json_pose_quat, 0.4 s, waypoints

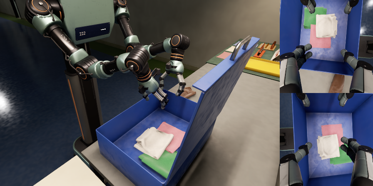R 605 -61 1036, 11 38 -92, 99 -1 11, 76, tips 0 -47 145, 12 46 147, -12 46 147. L 607 60 1036, 11 -39 -91, -99 -2 -11, 76, tips 0 47 146, 12 -46 147, -12 -46 147. Base. Camera 942 -562 1458, -55 64 -54, 76 65 0
{"right": {"position": [0.605, -0.061, 1.036], "rotation": [0.099, -0.689, -0.696, -0.179], "gripper": 0.076, "thumb": [0.000, -0.047, 0.145], "index": [0.012, 0.046, 0.147], "middle": [-0.012, 0.046, 0.147]}, "left": {"position": [0.607, 0.060, 1.036], "rotation": [0.102, 0.692, -0.691, 0.180], "gripper": 0.076, "thumb": [0.000, 0.047, 0.146], "index": [0.012, -0.046, 0.147], "middle": [-0.012, -0.046, 0.147]}, "base": [0.000, 0.000, 0.000]}

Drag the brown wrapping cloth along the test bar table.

{"right": {"position": [0.606, -0.061, 1.036], "rotation": [0.098, -0.689, -0.696, -0.178], "gripper": 0.077, "middle": [-0.012, 0.047, 0.147]}, "left": {"gripper": 0.077, "index": [0.012, -0.047, 0.147], "middle": [-0.012, -0.047, 0.147]}, "base": [-0.016, 0.120, 0.020]}
